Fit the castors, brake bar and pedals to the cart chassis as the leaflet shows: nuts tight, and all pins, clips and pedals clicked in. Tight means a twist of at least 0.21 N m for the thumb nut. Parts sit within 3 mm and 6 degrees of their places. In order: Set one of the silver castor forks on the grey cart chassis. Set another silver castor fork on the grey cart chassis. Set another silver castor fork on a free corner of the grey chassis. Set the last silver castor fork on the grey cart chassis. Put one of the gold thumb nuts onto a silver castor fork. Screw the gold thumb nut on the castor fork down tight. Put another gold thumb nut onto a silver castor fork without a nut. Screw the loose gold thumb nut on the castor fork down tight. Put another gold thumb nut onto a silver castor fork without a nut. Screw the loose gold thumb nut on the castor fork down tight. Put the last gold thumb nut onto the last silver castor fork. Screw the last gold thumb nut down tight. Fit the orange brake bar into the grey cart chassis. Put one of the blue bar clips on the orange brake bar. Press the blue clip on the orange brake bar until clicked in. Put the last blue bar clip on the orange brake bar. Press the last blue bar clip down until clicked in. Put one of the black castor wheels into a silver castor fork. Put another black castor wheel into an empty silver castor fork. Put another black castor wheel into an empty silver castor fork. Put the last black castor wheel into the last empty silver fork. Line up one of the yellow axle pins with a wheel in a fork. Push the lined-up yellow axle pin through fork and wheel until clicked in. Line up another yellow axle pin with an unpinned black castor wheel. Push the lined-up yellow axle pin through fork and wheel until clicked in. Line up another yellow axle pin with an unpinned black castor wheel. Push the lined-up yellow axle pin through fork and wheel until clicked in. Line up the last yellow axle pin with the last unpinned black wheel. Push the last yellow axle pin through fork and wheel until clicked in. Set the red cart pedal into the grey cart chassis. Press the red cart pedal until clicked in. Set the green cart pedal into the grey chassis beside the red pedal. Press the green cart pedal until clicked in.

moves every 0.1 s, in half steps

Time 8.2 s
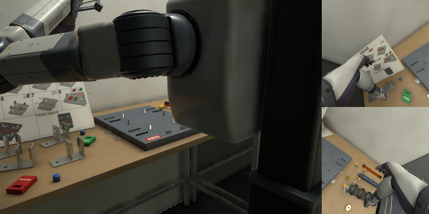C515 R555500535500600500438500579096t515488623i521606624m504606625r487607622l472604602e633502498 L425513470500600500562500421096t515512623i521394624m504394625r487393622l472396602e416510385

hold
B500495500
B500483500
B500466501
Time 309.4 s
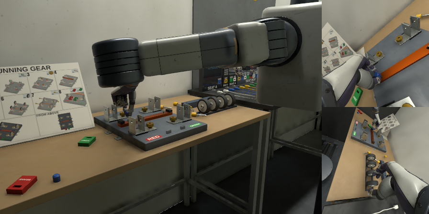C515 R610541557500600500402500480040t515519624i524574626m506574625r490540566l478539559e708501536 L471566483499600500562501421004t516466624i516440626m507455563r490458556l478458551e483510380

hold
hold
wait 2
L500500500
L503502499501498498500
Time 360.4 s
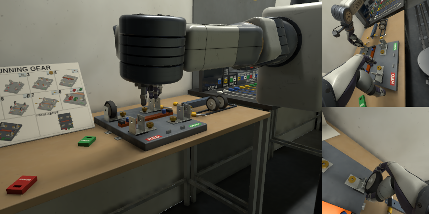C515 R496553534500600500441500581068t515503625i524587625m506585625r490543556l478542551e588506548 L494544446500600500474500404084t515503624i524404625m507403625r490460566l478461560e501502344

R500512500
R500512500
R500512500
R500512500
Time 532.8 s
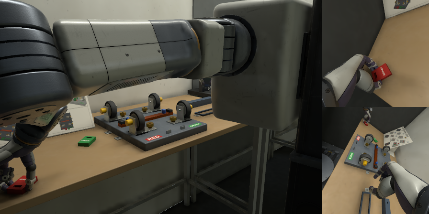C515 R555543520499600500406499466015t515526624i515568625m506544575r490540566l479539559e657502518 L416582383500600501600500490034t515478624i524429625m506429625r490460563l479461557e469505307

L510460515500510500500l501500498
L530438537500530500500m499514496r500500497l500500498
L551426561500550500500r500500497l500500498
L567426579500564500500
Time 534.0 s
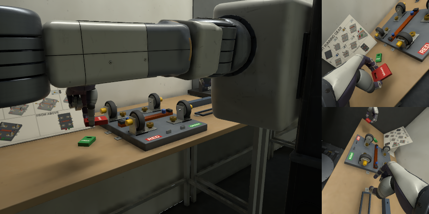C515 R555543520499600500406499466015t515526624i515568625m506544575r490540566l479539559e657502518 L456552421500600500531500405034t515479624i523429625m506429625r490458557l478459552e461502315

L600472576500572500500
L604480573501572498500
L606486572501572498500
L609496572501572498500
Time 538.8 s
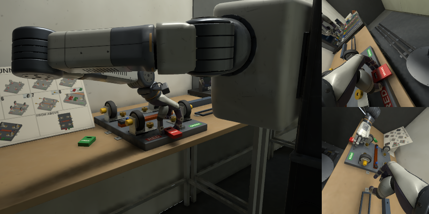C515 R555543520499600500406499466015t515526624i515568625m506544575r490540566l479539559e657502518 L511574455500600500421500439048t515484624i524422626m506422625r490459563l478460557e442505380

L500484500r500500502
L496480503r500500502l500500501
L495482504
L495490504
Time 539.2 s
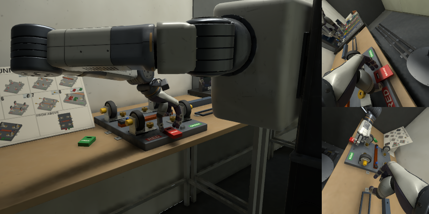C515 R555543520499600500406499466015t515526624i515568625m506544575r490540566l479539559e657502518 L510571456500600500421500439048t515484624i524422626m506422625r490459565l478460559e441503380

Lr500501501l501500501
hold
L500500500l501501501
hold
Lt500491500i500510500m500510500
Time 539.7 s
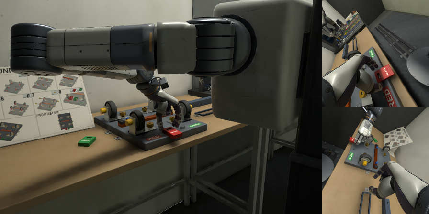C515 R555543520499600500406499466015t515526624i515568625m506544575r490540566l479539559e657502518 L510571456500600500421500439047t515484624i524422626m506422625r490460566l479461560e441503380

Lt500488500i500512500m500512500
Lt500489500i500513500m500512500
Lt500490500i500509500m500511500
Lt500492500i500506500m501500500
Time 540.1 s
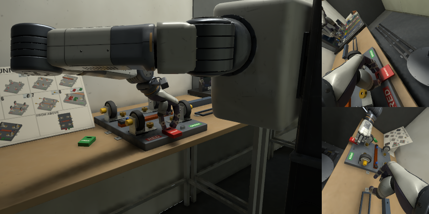C515 R555543520499600500406499466015t515526624i515568625m506544575r490540566l479539559e657502518 L510571456500600500421500439021t515471624i524436626m506433627r490460566l479461560e441503380

Lt500499499i499503499m500503498
L498500499t502487495i498508497m500509495r500499498l500499498
Lt503473487i497514494m499517492r500500497l500500497
Lt502480492i499510496m499515494r500500497
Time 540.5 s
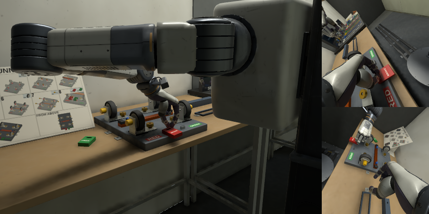C515 R555543520499600500406499466015t515526624i515568625m506544575r490540566l479539559e657502518 L510571456500600500421500439000t516454618i522446623m506441622r490460564l479461558e441503380

Lt501492496i500504498m499513495r500500497l500500498
Lt501498500i500505499m500502501r500500497l501499497
Lt499514507i501495503m501494505r500500502l500500502
Lt499512505i501494502m501493504
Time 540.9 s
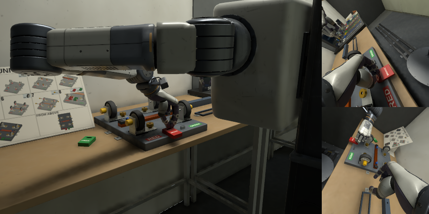C515 R555543520499600500406499466015t515526624i515568625m506544575r490540566l479539559e657502518 L510571456500600500421500439001t516459622i523443624m506443624r491460563l479461557e441503380

Lt499510505i501496502m501496503r499500504l500501504
Lm500499501l500500502
hold
hold
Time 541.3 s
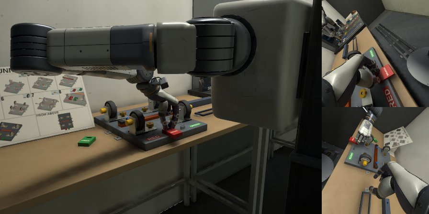C515 R555543520499600500406499466015t515526624i515568625m506544575r490540566l479539559e657502518 L510571456500600500421500439011t515466625i524441626m506440625r490460566l479461560e441503380

hold
hold
hold
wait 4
L500502500
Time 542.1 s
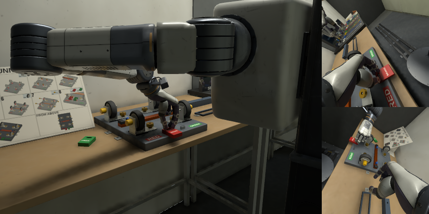C515 R555543520499600500406499466015t515526624i515568625m506544575r490540566l479539559e657502518 L510571456500600500421500439011t515466625i524441626m506440625r490460566l479461560e441503380

L500508500498500499500
L500514500
L501518498t500500499
L501524498
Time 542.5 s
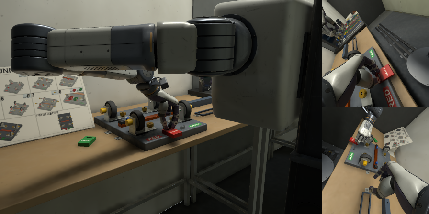C515 R555543520499600500406499466015t515526624i515568625m506544575r490540566l479539559e657502518 L510571456500600500421500439011t515467625i524442625m506441625r490460566l479461560e442504380

L499528497t500499499
L498532499
L496534498i500498500
Lt500499500
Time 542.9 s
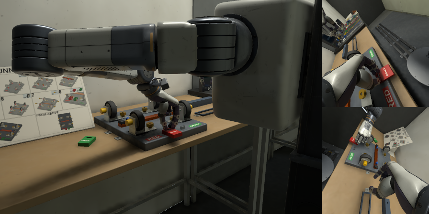C515 R556543520499600500406499466015t515526624i515568625m506544575r490540566l479539559e657502518 L511571456499600500421500439012t515468624i524441625m506441625r490460566l479461560e442504381

L496534498t501493498i499502499m500503499r500500499l500500499
Lt502485496i499507498m500507497r500500497l501500497
Lt503475491i498512496m499512495
Lt504467485i497516494m499513493r500500497
L502530501t504470487i498510496m499508496l501500498
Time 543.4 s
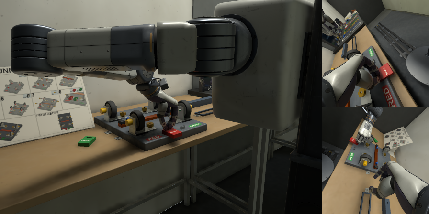C515 R555543519499600500406499466015t515526624i515568625m506544575r490540566l479539559e657502518 L509572456499600499421499439000t515460621i522451622m505452620r490460563l479461557e441504381

L505498503t503482492i499501499m500500499l500500499
L501458503500502500500t502501500i501490502m501489503r500500501l500500501
L484414505500506500500t500516504i502483504m501481505r500499503e500454484
L461384502500512500500t499520505i501484503m501482505r500499504l500500502e498446470
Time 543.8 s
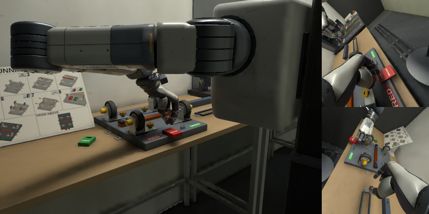C515 R555544521499600500406499466015t515526624i515568625m506544575r490540566l479539559e657502518 L509565457499600499420499440002t516459621i523442624m506442623r490460563l479461557e441501380

L425392501500524500500i501489502r500500502l500500502
L393418505500534500500t500508501r500500501
L367456507498542499500m500499500
L358486508499546497500
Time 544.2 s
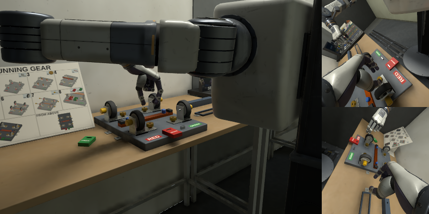C515 R555543520499600500406499466015t515526624i515568625m506544575r490540566l479539559e657502518 L491548457499600500410499457029t515475625i524431626m506431626r490460566l478461559e441497373

L356512507499548497500e500518521
L357530505500546500500
L361546506499544502500
L363560506499544502500
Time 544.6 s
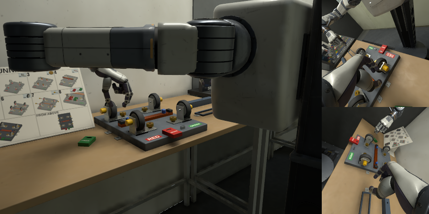C515 R555543520499600500406499466015t515526624i515568625m506544575r490540566l479539559e657503518 L463552458500600501401500487030t515476624i524431626m506431626r490460566l478461559e441502378

L372578507497542501500
L384592504497538501500e517534579
L415592502498528504500
L448578500498518504500
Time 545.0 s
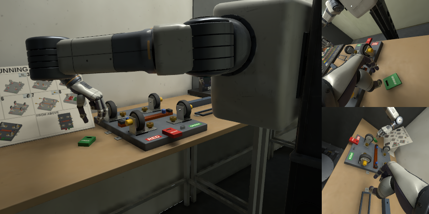C515 R555543520499600500406499466015t515526624i515568625m506544575r490540566l479539559e657502518 L441567460501600500401501511030t515476624i524431626m506431626r490460566l478461559e444509392

L478554499
L491528500
L497510501
hold
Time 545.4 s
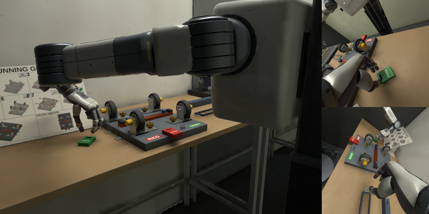C515 R555543520499600500406499466015t515526624i515568625m506544575r490540566l479539559e657502518 L438574460500600499401500515030t515476624i524431626m506431626r490460566l478461559e445512395

hold
L500502500
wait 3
Lt500509500i500491500m500491500
Lt500513500i500487500m500487500
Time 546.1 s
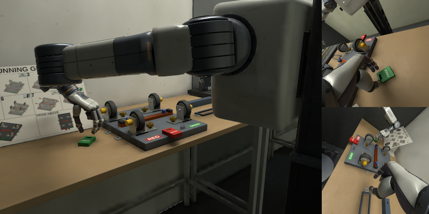C515 R555543520499600500406499466015t515526624i515568625m506544575r490540566l479539559e657502518 L438574460500600499401500515038t515480625i524427626m506426626r490460566l478461559e445512395

Lt500511500
L500498500
hold
hold
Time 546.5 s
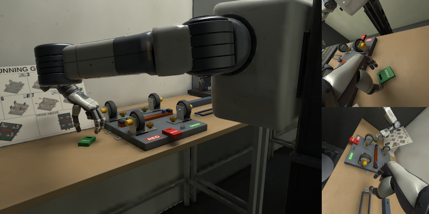C515 R555543520499600500406499466015t515526624i515568625m506544575r490540566l479539559e657502518 L438574460500600499401500515055t515488625i524418626m506418626r490460566l478461559e445512395

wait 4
L500506500
L499516497502502501500
L499528497
L499536497
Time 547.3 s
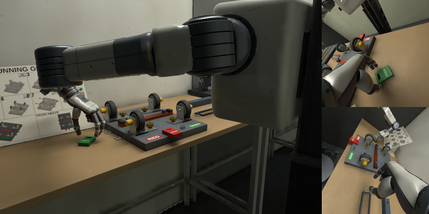C515 R555543520499600500406499466015t515526624i515568625m506544575r490540566l479539559e657502518 L438578459500600500401500515055t515488625i524418626m506418626r490460566l478461559e445513395

L500536500
L502526501
L500516500
hold
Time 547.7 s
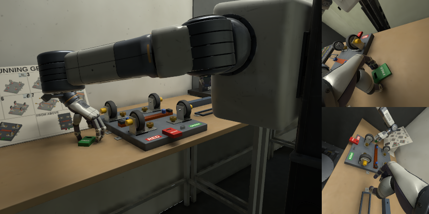C515 R555543520499600500406499466015t515526624i515568625m506544575r490540566l479539559e657502518 L438582459500600500401500516055t515488625i524418626m506418625r490460566l478461559e446516396

hold
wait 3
Lt500493500i500505500m500505500
hold
Li500505500m500505500
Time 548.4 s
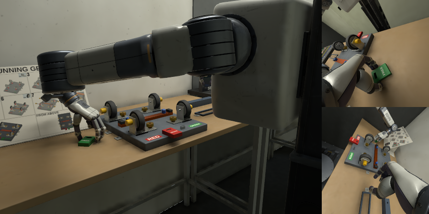C515 R555543520499600500406499466015t515526624i515568625m506544575r490540566l479539559e657502518 L438582459500600500401500516047t515483625i524422626m506421625r490460566l478461559e446516396

Lt500496500i500506500m500505500
Lt500496500m500505500
Lt500496500i500506500m500505500
Lt500496500i500506500m500505500
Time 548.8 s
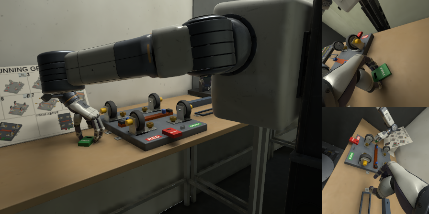C515 R555543520499600500406499466015t515526624i515568625m506544575r490540566l479539559e657502518 L438582459500600500401500516038t515480625i524427626m506427626r490460566l478461559e446516396

Lt500499500i500502500m500501500
Lt501490498i499505499m500504499r500500499
Lt502479495i499509498m500508497r500500497l501499498
Lt503470491i498514496m500513495
Lt502472491i498515496r500500497l501499497
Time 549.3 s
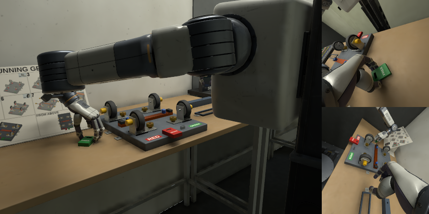C515 R555543520499600500406499466015t515526624i515568625m506544575r490540566l479539559e657502518 L438582459500600500401500516035t515478624i524428626m506428625r490460563l479460557e446516396

L499494502t502471491i498516496m499515495r500500497
L500476500l500500498
L504448502501498498500r500500497l500500498e493470487
L513414500501496498500e487452482
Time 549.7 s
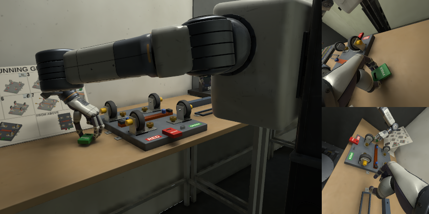C515 R555543520499600500406499466015t515526624i515568625m506544575r490540566l479539559e657502518 L438578459500600500401500515034t515478624i524428625m506428625r490460561l479460555e445514395

L530390503500492500500r500499497l500499498
L554382504500486500500
L578392507500480500500
Re498500499 L598414507500474500500r500499498l500499498e491462457
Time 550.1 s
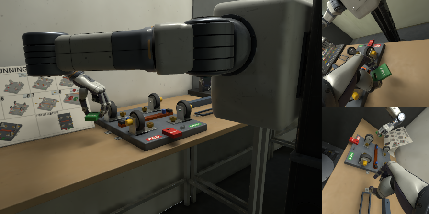C515 R555543520499600500406499466015t515526624i515568625m506544575r490540566l479539559e657502518 L447557460500600500400500507034t515478624i524428625m506428625r490459558l478459553e443504388

L615434509500468500500e493464458
L627456509499464497500
L632476511499464497500m500514496r500499499
L634492512499462497500
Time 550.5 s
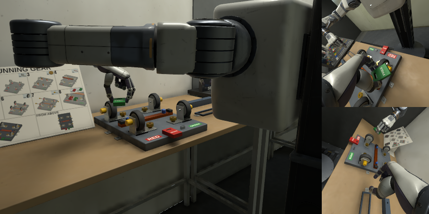C515 R555543520499600500406499466015t515526624i515568625m506544575r490540566l479539559e657503518 L471547462499600500401499485034t515478624i524428625m506428625r490458556l478458551e442499381

L636506513501462498500e499488493
L635520510501462498500e502486508
L634532512501464498500e505488525
L629544512501464498500e508492540
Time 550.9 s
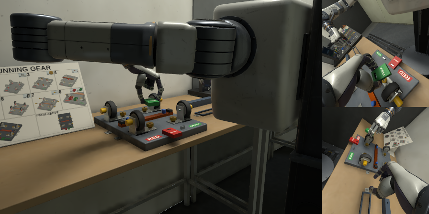C515 R555543520499600500406499466015t515526624i515568625m506544575r490540566l479539559e657503518 L497550464499600499408499460034t515478624i524428625m506428625r490458556l478458551e442497383

L625556512501466498500e510490553
L616570512503468499500
L599576510503474499500
L564570507503484499500
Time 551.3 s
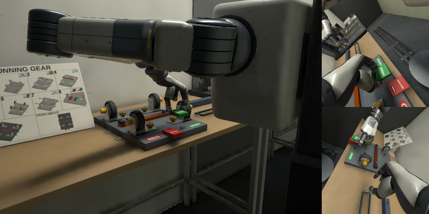C515 R555543520499600500406499466015t515526624i515568625m506544575r490540566l479539559e657502518 L520562465500600500418500442034t515478624i524428625m506428625r490458556l478458551e445495395

L534556504501492498500
L512534502501496498500
L504514500
L500504500
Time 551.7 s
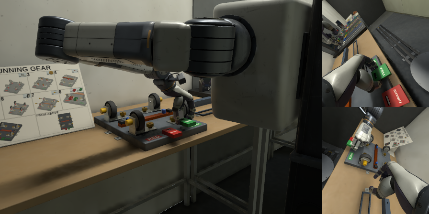C515 R555543520499600500406499466015t515526624i515568625m506544575r490540566l479539559e657502518 L524569466501600500421501439034t515478624i524428625m506428625r490458556l478458551e446498399

L500502500
hold
hold
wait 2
L501502498499498502500
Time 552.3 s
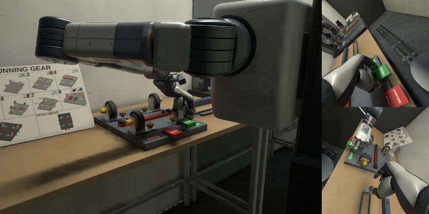C515 R555543520499600500406499466015t515526624i515568625m506544575r490540566l479539559e657502518 L524570466501600500421501439034t515478624i524428625m506428625r490458556l478458551e446499399

L502506496
L501508498
L501510498e501500503
L500510500e503498506
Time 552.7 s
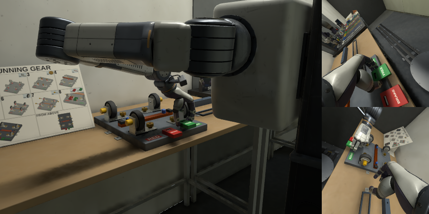C515 R555543520499600500406499466015t515526624i515568625m506544575r490540566l479539559e657502518 L524571466500600500421500438034t515478624i524428625m506428625r490458556l478458551e446499399

L500510500
L500510500
L500510500
L500510500
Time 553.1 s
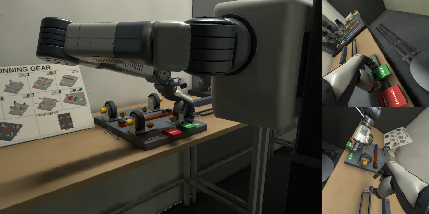C515 R555543520499600500406499466015t515526624i515568625m506544575r490540566l479539559e657502518 L524573465500600500421500438034t515478624i524428625m506428625r490458556l478458551e446499400

L500510500
L500510500
L500508500
L500506500
